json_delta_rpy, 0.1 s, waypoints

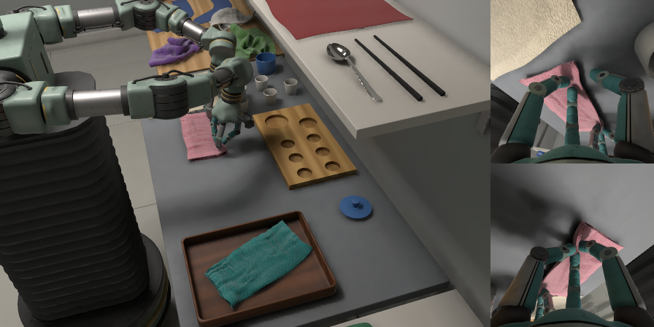R 550 -70 26, -26 0 -97, -97 -1 26, 6, tips 0 -3 142, 11 11 148, -10 11 148. L 549 93 27, -26 0 -97, 97 1 -26, 26, tips 0 39 147, 11 -6 147, -10 -6 147. Base. Camera 389 -1199 899, 15 75 -65, 97 -25 -6

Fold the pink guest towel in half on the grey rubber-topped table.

{"right": {"position": {"x": 0.1, "y": 0.1, "z": -0.1}, "grip": 0.03, "thumb": {"thumb_x": 0.0, "thumb_y": 10.4, "thumb_z": -7.2}, "index": {"index_x": -0.3, "index_y": -5.7, "index_z": -0.9}, "middle": {"middle_x": 0.4, "middle_y": -6.1, "middle_z": -0.9}}, "left": {"position": {"x": 0.1, "y": 0.1, "z": -0.1}, "thumb": {"thumb_x": 0.0, "thumb_y": 0.9, "thumb_z": 0.2}, "index": {"index_x": -0.3, "index_y": 0.6, "index_z": 0.0}, "middle": {"middle_x": -0.2, "middle_y": 0.4, "middle_z": -0.1}}, "base": {"forward": -0.1, "left": 0.0, "turn_left": 0.0}}
